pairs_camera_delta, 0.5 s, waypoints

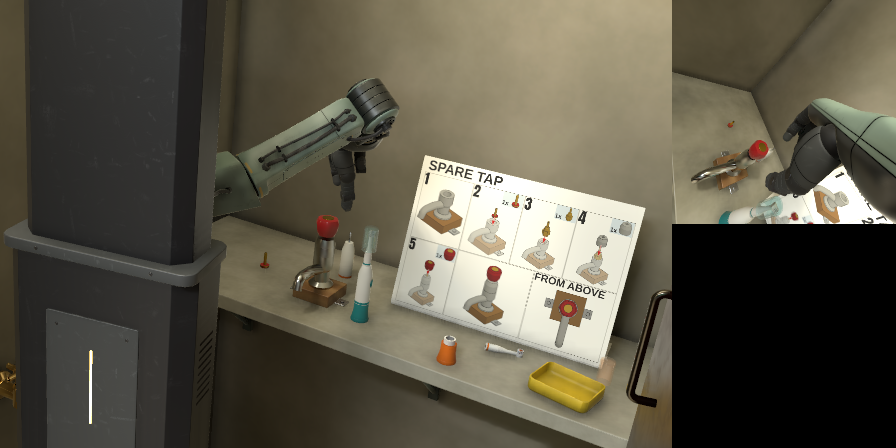R 11 -65 1592, -1 82 57, -19 -56 81, 42, tips 20 14 149, 20 97 150, 8 52 89, -13 48 80. Camera 758, 11 -93 -36

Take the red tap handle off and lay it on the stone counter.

position x=-28 y=+17 z=+17 rotation rx=+9.5 ry=-15.7 rz=-28.7 grip=+1 thumb thumb_x=-1 thumb_y=+0 thumb_z=+0 index index_x=+0 index_y=+0 index_z=+0 middle middle_x=+0 middle_y=+0 middle_z=+0 ring ring_x=+0 ring_y=+0 ring_z=+0
